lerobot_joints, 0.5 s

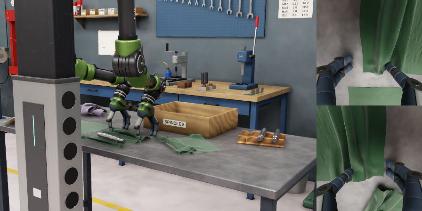R joints -19 -3 80 15 -113 24, 337 -106 17, 2 0 -100, 100 -7 2, 75, tips 0 -46 146, 12 46 147, -12 46 147. L joints -21 2 74 12 -114 19, 364 89 18, 1 0 -100, -100 7 -1, 75, tips 0 46 146, 12 -46 147, -12 -46 147. Torso joints 840. Base. Camera -1028 -1197 458, 79 59 -17, 60 -80 0
{"right_j1.pos": -18.9, "right_j2.pos": -3.2, "right_j3.pos": 80.1, "right_j4.pos": 15.4, "right_j5.pos": -113.1, "right_j6.pos": 24.0, "right_grip.pos": 60, "right_thumb_x.pos": 0.0, "right_thumb_y.pos": -46.1, "right_thumb_z.pos": 145.5, "right_index_x.pos": 11.5, "right_index_y.pos": 46.1, "right_index_z.pos": 146.6, "right_middle_x.pos": -11.5, "right_middle_y.pos": 46.2, "right_middle_z.pos": 146.5, "left_j1.pos": -21.3, "left_j2.pos": 2.4, "left_j3.pos": 74.2, "left_j4.pos": 11.8, "left_j5.pos": -114.0, "left_j6.pos": 18.7, "left_grip.pos": 59, "left_thumb_x.pos": 0.0, "left_thumb_y.pos": 45.8, "left_thumb_z.pos": 145.6, "left_index_x.pos": 11.5, "left_index_y.pos": -46.1, "left_index_z.pos": 146.5, "left_middle_x.pos": -11.5, "left_middle_y.pos": -46.3, "left_middle_z.pos": 146.6, "t1.pos": 839.6, "forward.pos": 0.0, "left.pos": 0.0, "turn_left.pos": 0.0}

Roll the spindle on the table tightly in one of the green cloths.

{"right_j1.pos": -18.3, "right_j2.pos": -1.8, "right_j3.pos": 78.5, "right_j4.pos": 14.9, "right_j5.pos": -112.8, "right_j6.pos": 23.4, "right_grip.pos": 58, "right_thumb_x.pos": 0.0, "right_thumb_y.pos": -43.5, "right_thumb_z.pos": 145.8, "right_index_x.pos": 11.5, "right_index_y.pos": 46.8, "right_index_z.pos": 146.6, "right_middle_x.pos": -11.5, "right_middle_y.pos": 46.5, "right_middle_z.pos": 146.5, "left_j1.pos": -20.9, "left_j2.pos": 3.6, "left_j3.pos": 72.3, "left_j4.pos": 11.3, "left_j5.pos": -112.9, "left_j6.pos": 18.0, "left_grip.pos": 57, "left_thumb_x.pos": 0.0, "left_thumb_y.pos": 43.0, "left_thumb_z.pos": 146.0, "left_index_x.pos": 11.5, "left_index_y.pos": -46.7, "left_index_z.pos": 146.3, "left_middle_x.pos": -11.5, "left_middle_y.pos": -46.7, "left_middle_z.pos": 146.6, "t1.pos": 839.0, "forward.pos": 0.0, "left.pos": 0.0, "turn_left.pos": 0.0}
